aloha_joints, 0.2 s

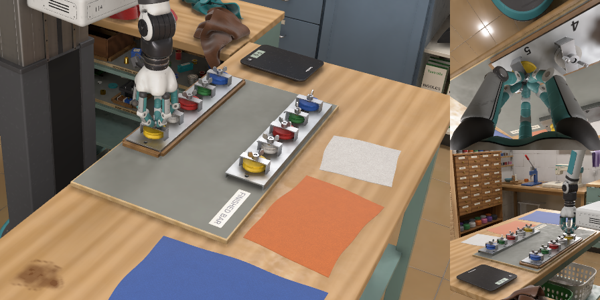R joints 20 32 129 0 19 -37, 424 -132 70, 0 0 -100, 96 28 0, 10, tips 0 -15 144, 15 -1 144, 7 9 143, -6 12 144, -13 -5 144. Torso joints 806. Camera 1429 -1388 997, -45 72 -53, 82 57 7
[0.352, 0.555, 2.258, 0.005, 0.328, -0.637, 0.07, 0.000, -0.015, 0.144, 0.015, -0.001, 0.144, 0.007, 0.009, 0.143, -0.006, 0.012, 0.144, -0.013, -0.005, 0.144, 0.806]

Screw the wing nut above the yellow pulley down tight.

[0.353, 0.554, 2.260, 0.004, 0.329, -0.409, 0.00, 0.000, -0.009, 0.140, 0.008, -0.005, 0.140, 0.004, 0.005, 0.139, -0.004, 0.004, 0.139, -0.006, -0.002, 0.138, 0.806]
